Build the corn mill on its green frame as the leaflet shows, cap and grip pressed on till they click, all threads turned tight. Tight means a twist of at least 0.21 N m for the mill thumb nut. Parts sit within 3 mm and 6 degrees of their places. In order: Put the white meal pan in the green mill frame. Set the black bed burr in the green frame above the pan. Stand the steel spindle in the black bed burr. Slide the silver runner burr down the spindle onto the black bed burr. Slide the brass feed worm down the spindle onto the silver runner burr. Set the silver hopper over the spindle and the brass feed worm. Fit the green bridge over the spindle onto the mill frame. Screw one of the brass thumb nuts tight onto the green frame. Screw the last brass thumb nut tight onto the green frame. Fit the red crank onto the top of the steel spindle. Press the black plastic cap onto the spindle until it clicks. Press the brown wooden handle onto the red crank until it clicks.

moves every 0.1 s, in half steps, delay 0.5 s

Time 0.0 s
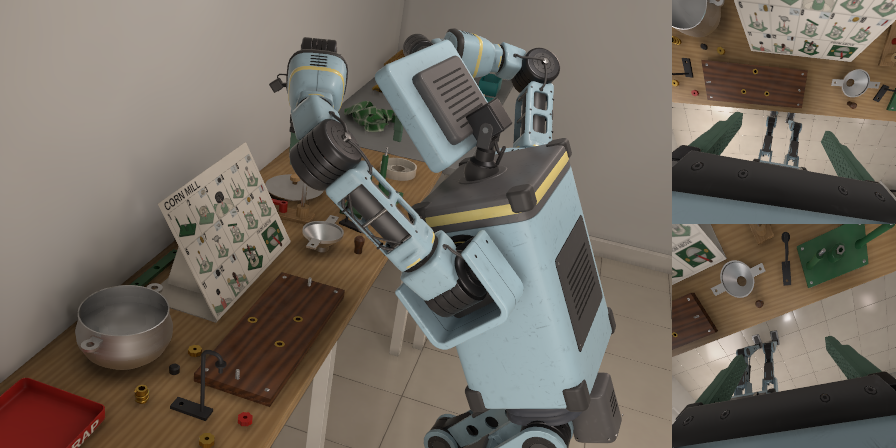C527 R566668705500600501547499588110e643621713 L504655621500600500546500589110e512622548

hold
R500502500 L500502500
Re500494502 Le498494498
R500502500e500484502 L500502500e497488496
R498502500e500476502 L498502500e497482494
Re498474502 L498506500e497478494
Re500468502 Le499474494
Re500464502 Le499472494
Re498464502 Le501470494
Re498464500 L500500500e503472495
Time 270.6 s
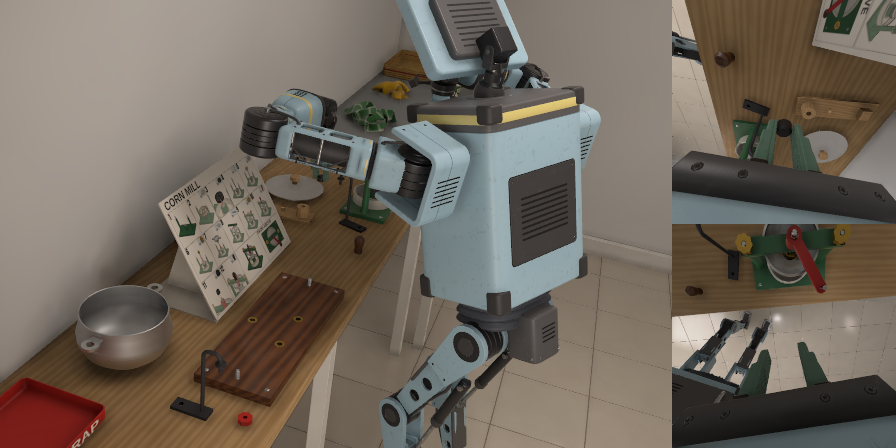C527 R592685749500600501522500598038e660648781 L513710715510597522409500542021e479648632

L513490518500504500500
L528478536500506500500
L542466554500510500500
L552462564500516500500
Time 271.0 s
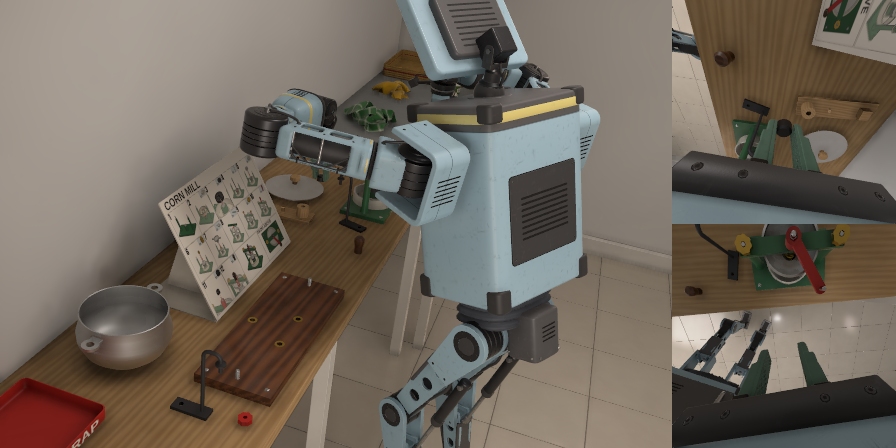C527 R592685749500600501522500598038e659648781 L513710715510597522409500541021e479648632

L557458571500520500500
L559458573500522500500e538476583
L562462577502524500500
L564470580502524500500
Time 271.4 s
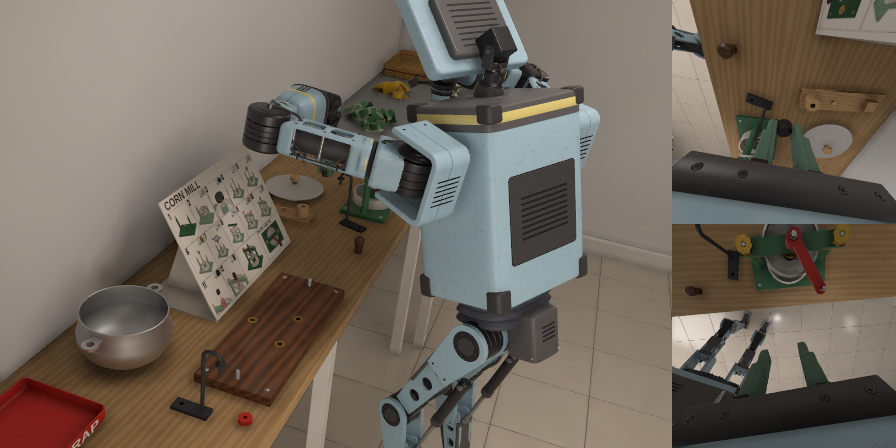C527 R592685749500600501522500598038e659648781 L516708719510597522410500544021e480647637

L564478580500522500500
L564486580500522500500
L562494577502520500500
L559498573502518500500
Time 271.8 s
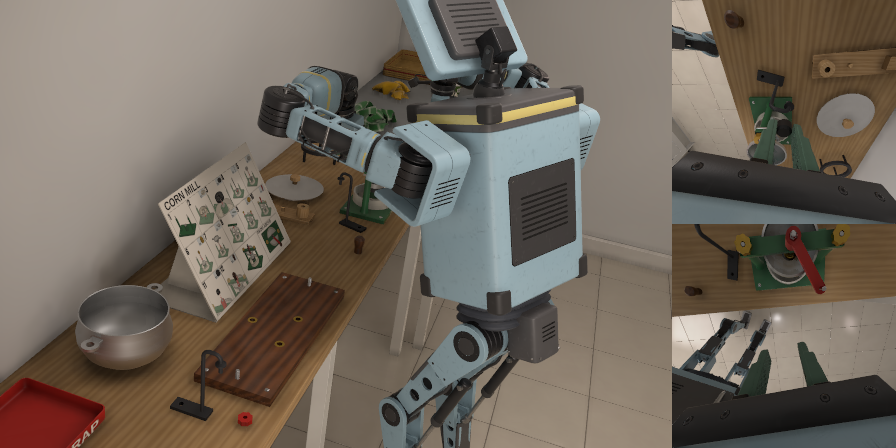C527 R592685749500600500522500598038e659648781 L530698736514597520418500558021e487643654

L549504563502514502500
L539508552502508502500
L529512538502504500500
L519514525
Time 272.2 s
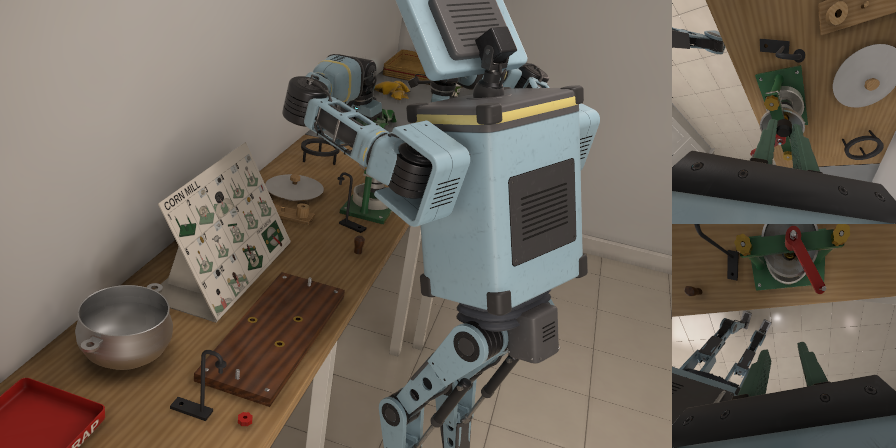C527 R592685749500600501522500598038e659648781 L544694753518597517429501571021e500642673

L508512513500502500500
L503504504
L500500500500500500500
hold
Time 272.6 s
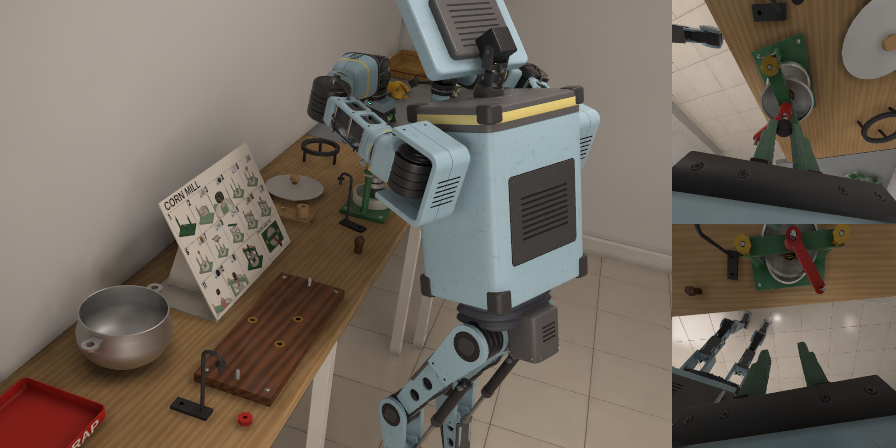C527 R592685749500600500522500598038e659648781 L554695766519597516436500577021e514644685

L500500500
hold
hold
L502502502510500488500
L505502503520502476500
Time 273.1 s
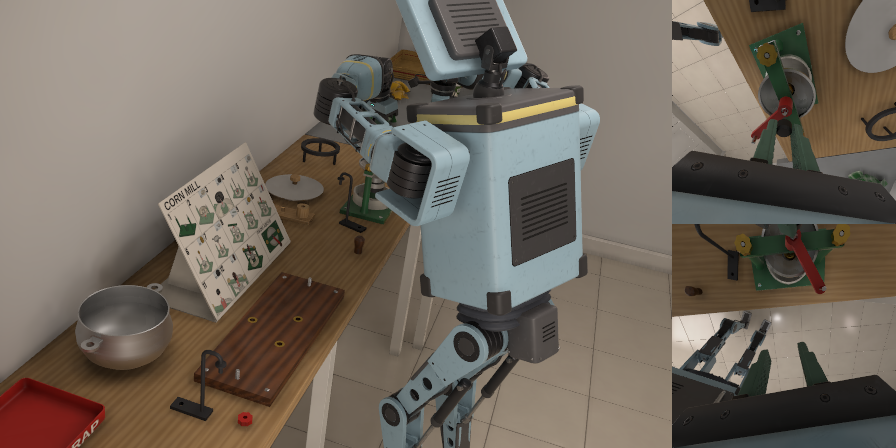C527 R592685749500600500522500598038e659648781 L556696768519597515437500577021e518645688

L500500502523502470500
L502498502523502470500
L505498503523502470500
L504500501520502472500e464538468
L498506498513500482500
L493508495507500493500
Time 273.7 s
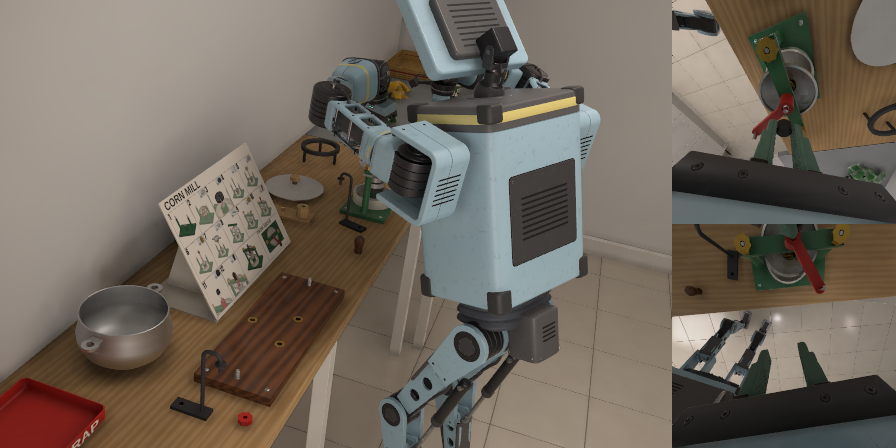C527 R592685749500600500522500598038e659648781 L557697769527594522437499578021e513648685

L495506495
hold
hold
hold
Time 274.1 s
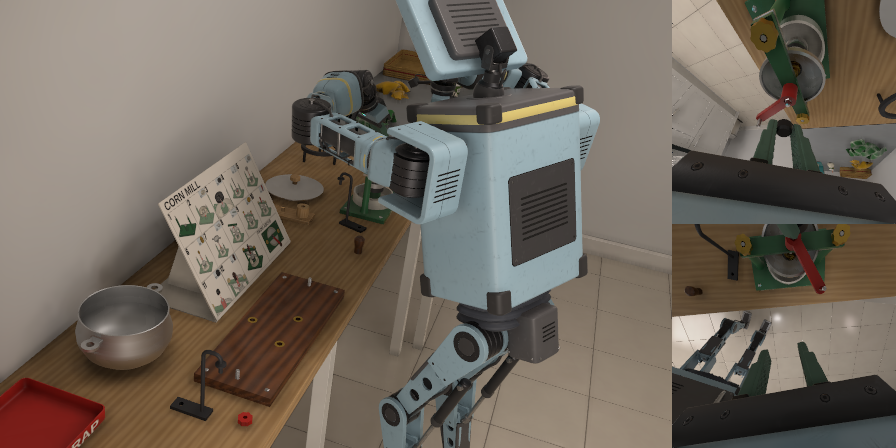C527 R592685749500600500522500598038e659648781 L557697769546581536438500579021e503657678

hold
hold
hold
L500504502498500502500
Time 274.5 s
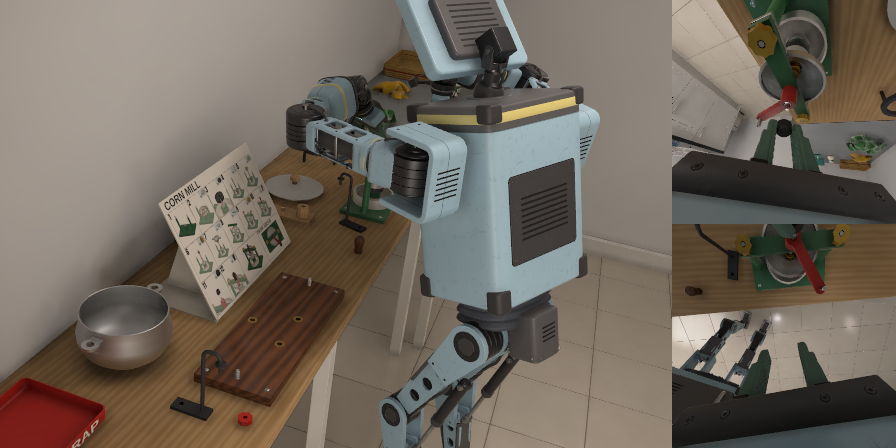C527 R592685749500600500522500598038e659648781 L556698768549578539438500579021e501659676

L500510502493500507500
L500512502490500512500
L500512500490500514500
L500514500490500514500
L498514502490500512500
L500510502491500510500
L500508500
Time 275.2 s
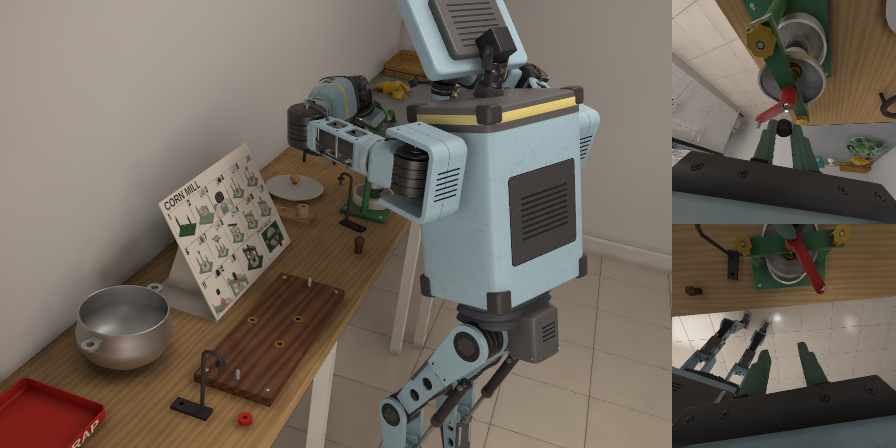C527 R592685749500600500522500598038e659648781 L556698769548579538438500579021e502658677

L500506500
L500506500
L500506500
L500508500
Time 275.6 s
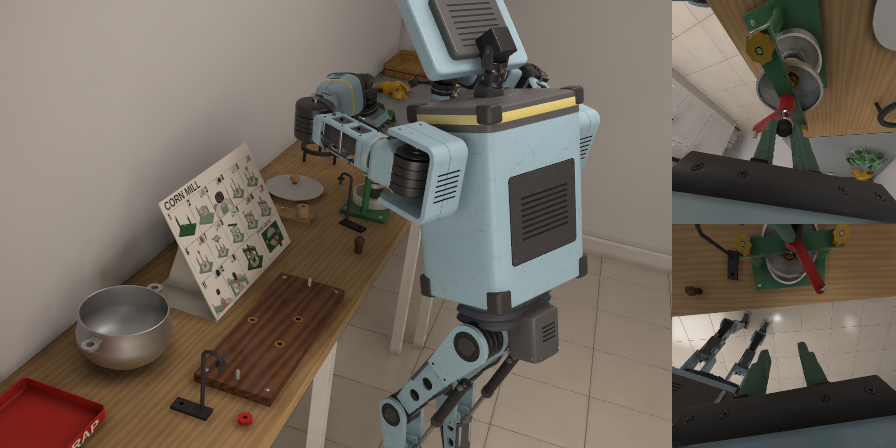C527 R592685749500600500522500598038e659648781 L556702769539587530438500579021e507655681

L500506500
L500506498
L500510498
L500512500
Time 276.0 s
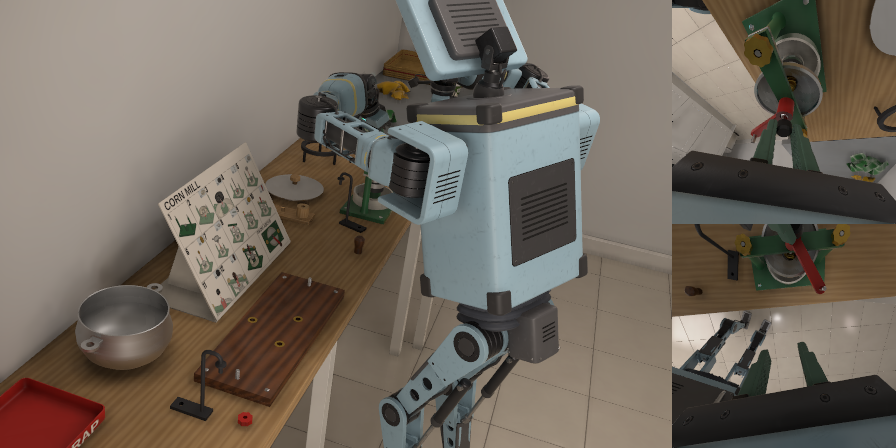C527 R592685749500600500522500598038e659648781 L556703769537588529438500579021e508655682

L500500500
hold
hold
hold
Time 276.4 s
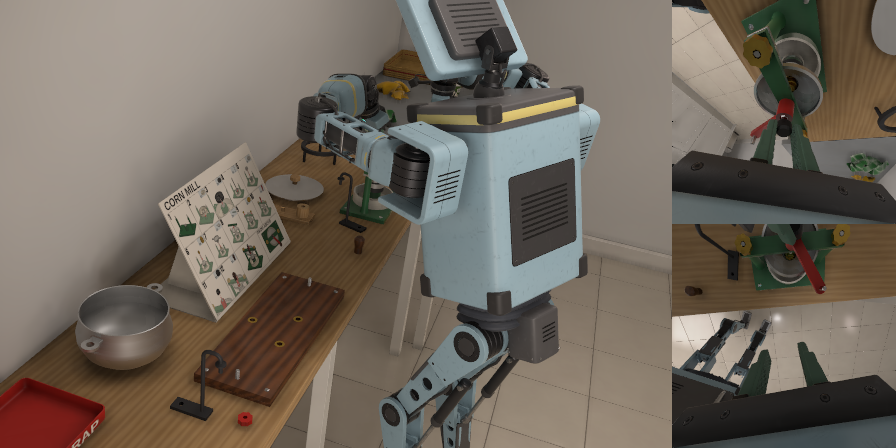C527 R592685749500600500522500598038e659648781 L556704769538588529438500579021e507655681

hold
hold
hold
L500498500
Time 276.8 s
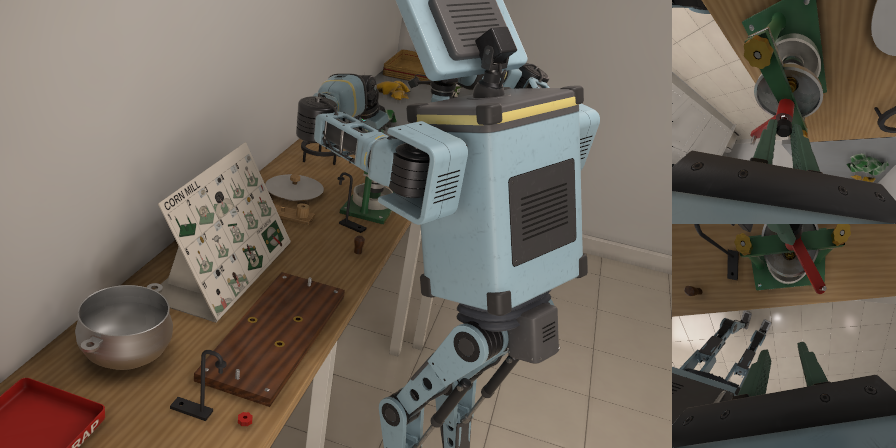C527 R592685749500600500522500598038e659648781 L556704769538588529438500579021e507655682

L500496500
hold
L500500498
L500504498
L500506500
L500506500
L500506500
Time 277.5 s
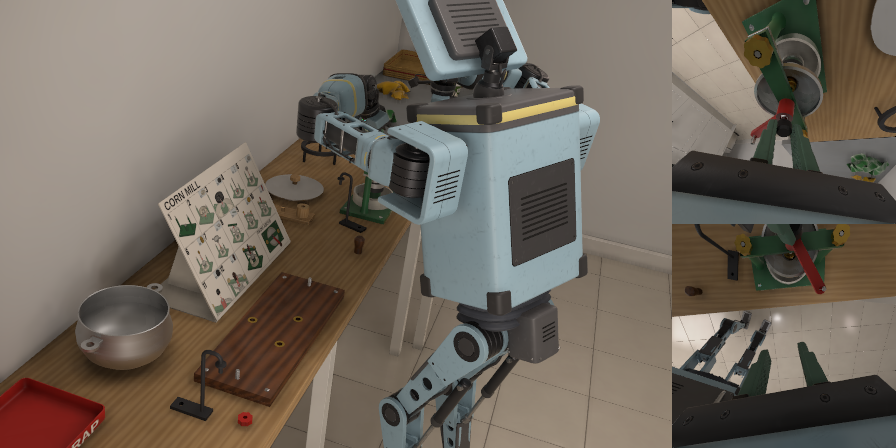C527 R592685749500600500522500598038e659648781 L556703769537588529438500579021e508655682

L500508500
L500510500
L500500500
hold
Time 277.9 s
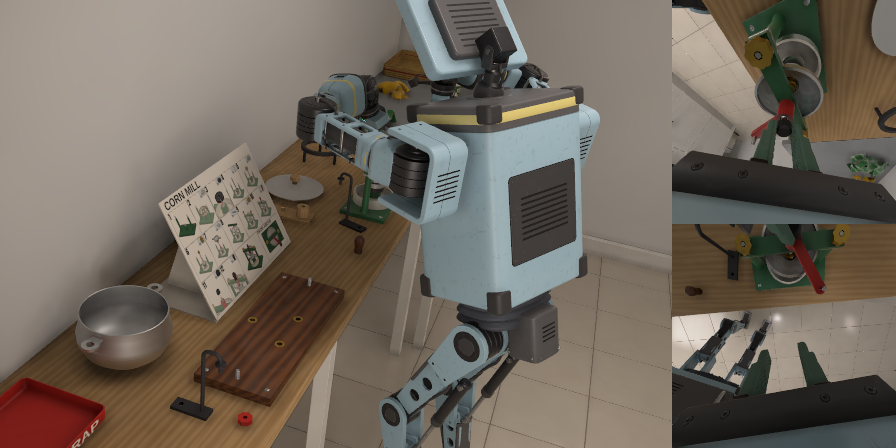C527 R592685749500600500522500598038e659648781 L556704769537588529438500579021e507655681

hold
hold
hold
hold
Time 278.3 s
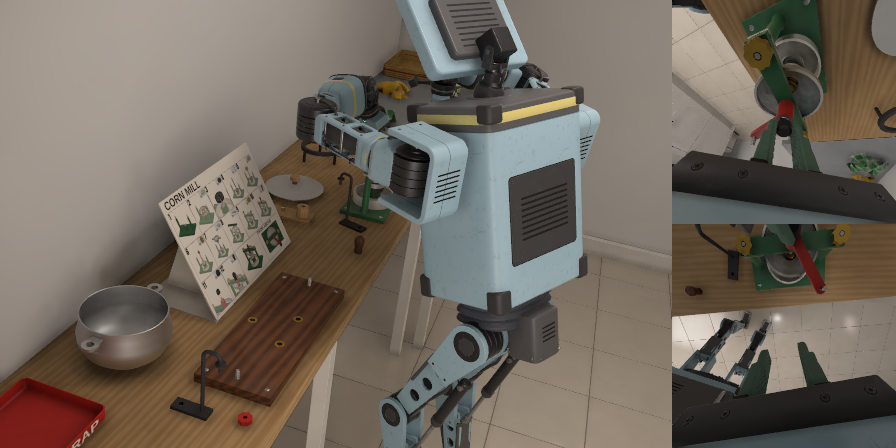C527 R592685749500600501522500598038e659648781 L556704769538588529438500579021e507656681

hold
L500504500
L500506500
L500508500
L500510500
L500508500
L500508500
hold
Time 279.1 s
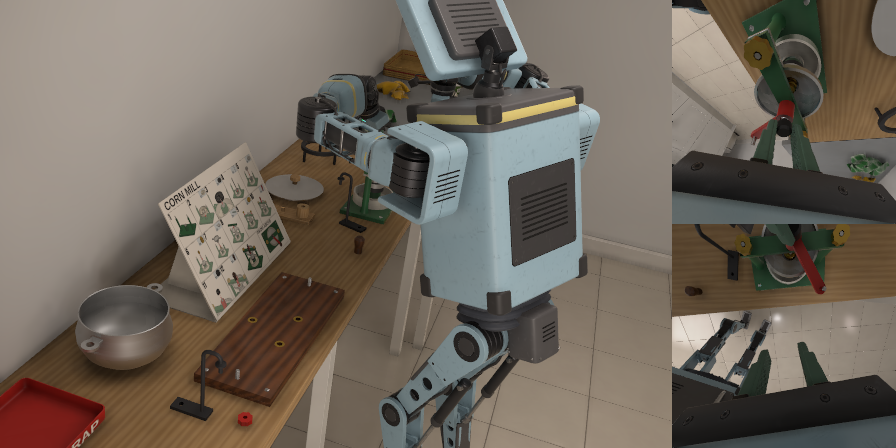C527 R592685749500600500522500598038e659648781 L556704769537588529438500579021e507656681

hold
hold
L500510500
L500512500
